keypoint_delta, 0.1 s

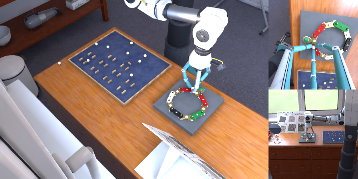R 226 790 648, 0 100 0, -92 0 -38, 11, tips 0 -11 199, 11 6 199, -10 7 199. Base. Camera 837, -2 78 63, 100 3 0

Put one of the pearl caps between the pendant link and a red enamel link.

R500500500504501502496501499t500498500i501501500m498501500 B500500500
